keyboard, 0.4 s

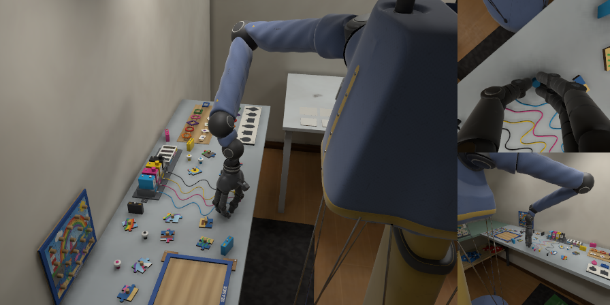R 13 1018 1221, -4 100 -3, -75 -5 -66, 5, tips 0 -14 178, 15 13 179, -15 14 179. Base. Camera 1842, 1 53 85, 100 -1 0

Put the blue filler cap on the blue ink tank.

> a1 r7 x5 thumb 0 7 -3 index 0 1 -1 middle 0 -5 -1
